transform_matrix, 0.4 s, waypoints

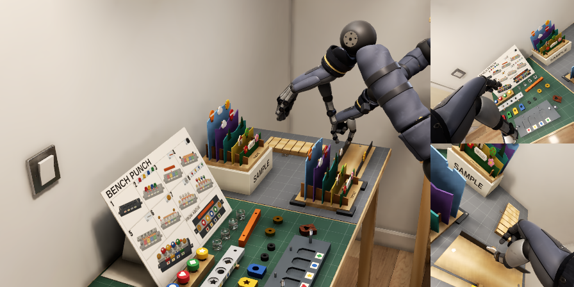R 471 -163 86, 1 0 -100, 100 1 1, 9, tips 15 29 125, 15 64 125, 7 43 74, -10 40 66, -21 39 59. L 404 459 432, 0 0 -100, -100 0 0, 96, tips 15 12 123, 21 -106 124, 4 -106 125, -13 -107 122, -28 -104 102. Base. Camera 50 1599 929, 42 -80 -43, -89 -45 -4
right matrix: -0.009 1.000 0.009 0.471 1.000 0.009 -0.002 -0.163 -0.002 0.009 -1.000 0.086; gripper: 0.009; thumb: 0.015 0.029 0.125; index: 0.015 0.064 0.125; middle: 0.007 0.043 0.074; ring: -0.010 0.040 0.066; little: -0.021 0.039 0.059
left matrix: 0.000 -1.000 0.000 0.404 -1.000 0.000 -0.001 0.459 0.001 0.000 -1.000 0.432; gripper: 0.096; thumb: 0.015 0.012 0.123; index: 0.021 -0.106 0.124; middle: 0.004 -0.106 0.125; ring: -0.013 -0.107 0.122; little: -0.028 -0.104 0.102
base: 0.000 0.000 0.000

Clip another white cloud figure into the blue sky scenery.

right matrix: -0.018 1.000 0.001 0.474 1.000 0.018 -0.007 -0.162 -0.007 0.001 -1.000 0.046; gripper: 0.001; thumb: 0.015 0.037 0.125; index: 0.016 0.059 0.125; middle: 0.006 0.044 0.073; ring: -0.010 0.040 0.065; little: -0.021 0.039 0.060
left matrix: 0.000 -1.000 0.000 0.404 -1.000 0.000 0.000 0.459 0.000 0.000 -1.000 0.432
